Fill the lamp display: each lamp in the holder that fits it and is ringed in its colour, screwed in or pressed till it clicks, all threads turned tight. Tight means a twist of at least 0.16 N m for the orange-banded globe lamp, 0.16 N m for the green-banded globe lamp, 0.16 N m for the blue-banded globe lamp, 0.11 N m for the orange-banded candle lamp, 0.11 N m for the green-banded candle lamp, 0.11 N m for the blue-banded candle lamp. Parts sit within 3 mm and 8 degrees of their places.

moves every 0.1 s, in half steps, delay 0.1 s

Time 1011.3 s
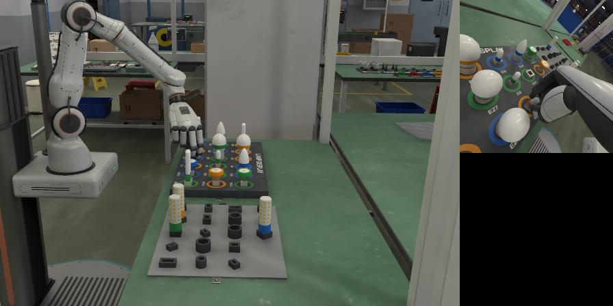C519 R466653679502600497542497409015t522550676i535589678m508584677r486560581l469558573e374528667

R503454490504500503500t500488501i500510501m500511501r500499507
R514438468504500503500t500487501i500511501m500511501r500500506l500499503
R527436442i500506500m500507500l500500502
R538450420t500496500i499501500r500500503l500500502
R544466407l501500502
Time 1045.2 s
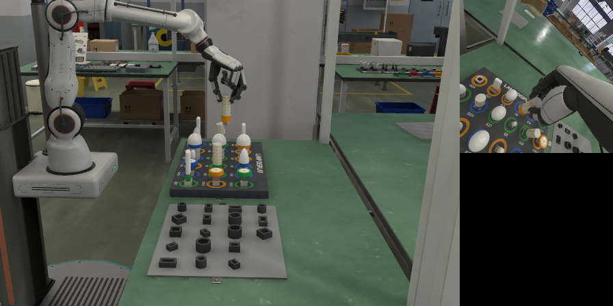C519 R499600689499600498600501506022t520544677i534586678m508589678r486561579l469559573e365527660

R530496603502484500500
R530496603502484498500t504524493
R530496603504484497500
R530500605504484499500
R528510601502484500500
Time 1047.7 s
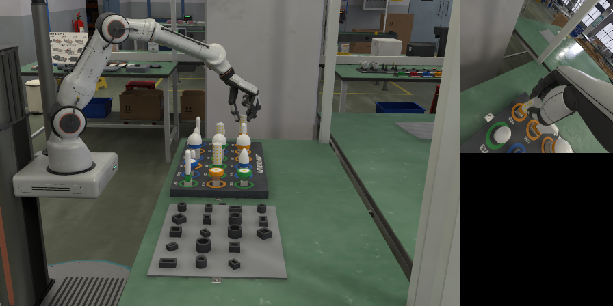C519 R514634745500600499594501535022t522544677i534587678m508589677r486561579l469559572e398539680

R498510498t502517495
R498510498
R498510498
R498508498
hold
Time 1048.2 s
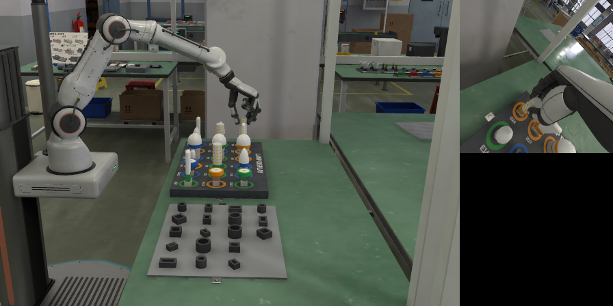C519 R514637745500600499594501535022t522544677i534586678m508588677r486561579l469559572e399539681

Rt502518495m501494498
R498500498t502521494i498487496m501493497
Rt502523493i498486496m500491497
Rt503527491i497484495m500489496l501500501
Rt504535487i496480493m499485494
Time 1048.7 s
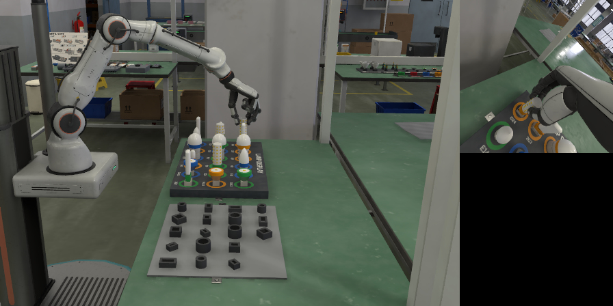C519 R514637745500600499594501535022t521544677i534586678m509589677r486561579l469559572e399539681

Rt504536486i496480492
Ri496479492
Rm500484493
hold
hold
R498508498
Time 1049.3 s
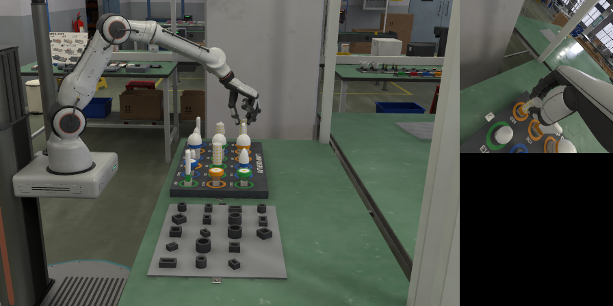C519 R514637745500600499594501535021t521545676i534586678m509589677r486561579l469559572e399539681

R498518498
R497526496
R496532497
R496534499t505537486i497482493
hold
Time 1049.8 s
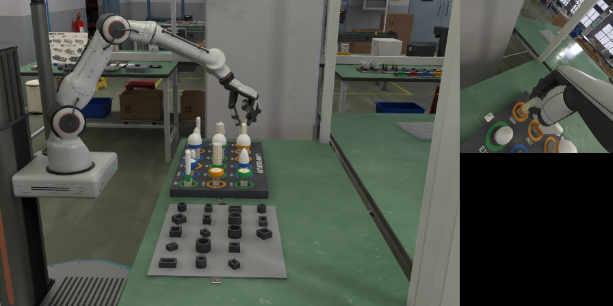C519 R515638745501600499594499534021t520545676i534585678m509588677r486561579l469559572e399539681

hold
R496512499
R496496499
R496494501500500500500
R496494501
hold
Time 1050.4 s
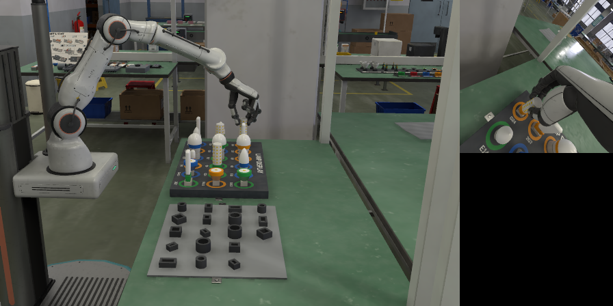C519 R514638745500600499594500534021t521545676i534585678m510589677r486561579l469559572e399539681

hold
R496496501t502519495i498491497m499492497
R498498500t500499500i500499500m500499500
Ri500501500m500501500
R496494499t500499500i500502500m501502500
R496492499t500499500i500502500m500502500
R498486498t500498500i500502500m500502500
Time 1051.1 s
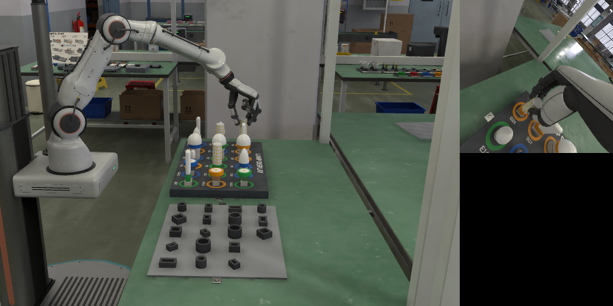C519 R514637745500600499594500534026t520542676i535588678m509591678r486561579l469559572e399539681

R498466500t501495500i500507500m500505500r500497504l501498504
R498442498i499507500m500506500r500496505l500498504
R497426494m500503500r500498508l501498508
R494420487500504502500m499499500r500499505
R484418468500510502500r500500503l500500504
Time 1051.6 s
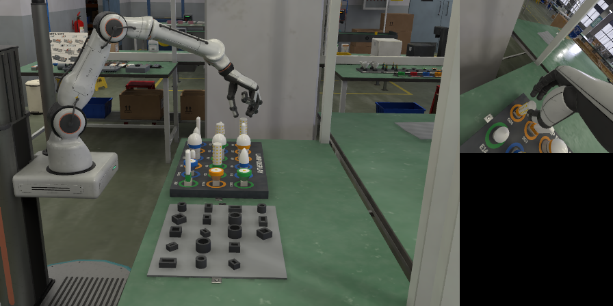C519 R514627745501600499594500534038t521538676i534595678m509598678r486558585l469557578e396537679

R475424447500514500500r500500503l500500502
R466434428500518500500m500499500r500500503l500500502
R461446418498522500500r500500503l501500502
R458456415498524502500r500500503
R458466415498522502500l501499501
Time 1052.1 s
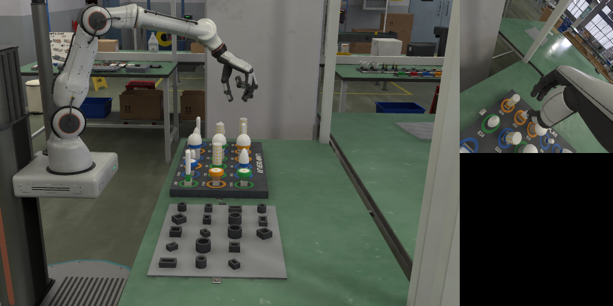C519 R508608730501600500598499520037t521537676i534596678m509596678r486557591l469556583e384531671

R461474418498520502500
R466480428498518502500l500499501
R475486445498516502500
R481492462498510500500
R489498479496506501500
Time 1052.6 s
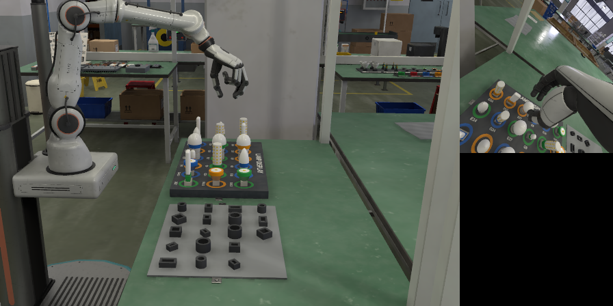C519 R499601711500600500600500502037t521537676i534596678m509595678r486557593l469555585e370527664

hold
R500500498498500502500
hold
hold
hold
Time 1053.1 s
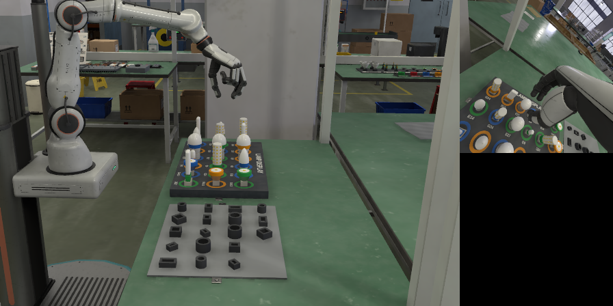C519 R497601708500600499600500500037t521537676i534596678m509595678r486557593l469555585e369527663

hold
R497498496
hold
R497498496
hold
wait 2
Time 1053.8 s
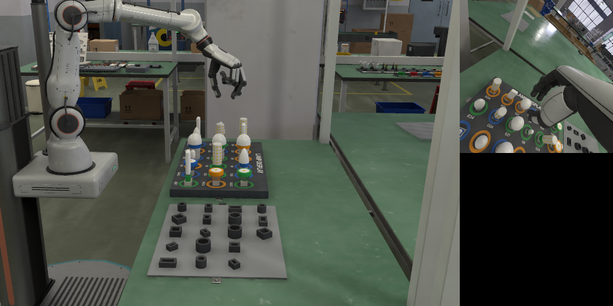C519 R497601708500600499600500500037t521537676i534596678m509595678r486557593l469555585e369527663

hold
hold
hold
hold
hold
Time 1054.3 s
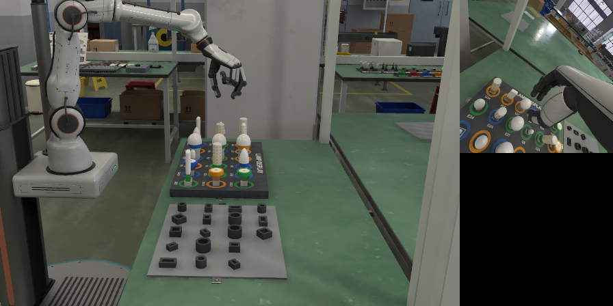C519 R497601708500600499600500500037t521537676i534596678m509596678r486557593l469555585e369527663

done
